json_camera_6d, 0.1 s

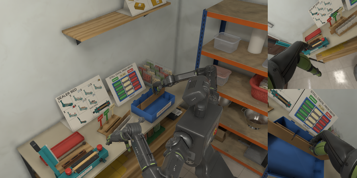R 181 35 1979, -6 74 67, -73 -48 48, 0, tips 15 42 124, 24 53 125, 6 54 125, -10 38 59, -21 39 52. L -73 306 1292, 4 80 60, 81 32 -48, 96, tips 15 12 123, 21 -106 124, 4 -106 125, -13 -107 122, -28 -104 102. Base. Camera 1361, -4 -80 -60
{"right": {"position": [0.181, 0.035, 1.979], "rotation": [-0.677, 0.461, -0.573, -0.734, -0.483, 0.477], "gripper": 0.000, "thumb": [0.015, 0.042, 0.124], "index": [0.024, 0.053, 0.125], "middle": [0.006, 0.054, 0.125], "ring": [-0.010, 0.038, 0.059], "little": [-0.021, 0.039, 0.052]}, "left": {"position": [-0.073, 0.306, 1.292], "rotation": [0.578, -0.506, 0.640, 0.815, 0.324, -0.481], "gripper": 0.096, "thumb": [0.015, 0.012, 0.123], "index": [0.021, -0.106, 0.124], "middle": [0.004, -0.106, 0.125], "ring": [-0.013, -0.107, 0.122], "little": [-0.028, -0.104, 0.102]}, "base": [0.000, 0.000, 0.000]}

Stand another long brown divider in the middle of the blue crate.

{"right": {"position": [0.181, 0.036, 1.980], "rotation": [-0.677, 0.462, -0.573, -0.734, -0.483, 0.477], "gripper": 0.000, "thumb": [0.021, 0.077, 0.103], "index": [0.019, 0.033, 0.115], "middle": [0.005, 0.036, 0.114], "ring": [-0.010, 0.038, 0.059], "little": [-0.021, 0.040, 0.052]}, "left": {"position": [-0.073, 0.306, 1.292], "rotation": [0.579, -0.507, 0.639, 0.815, 0.323, -0.482], "gripper": 0.096, "thumb": [0.015, 0.012, 0.123], "index": [0.021, -0.106, 0.124], "middle": [0.004, -0.106, 0.125], "ring": [-0.013, -0.107, 0.122], "little": [-0.028, -0.104, 0.102]}, "base": [0.000, 0.000, 0.000]}
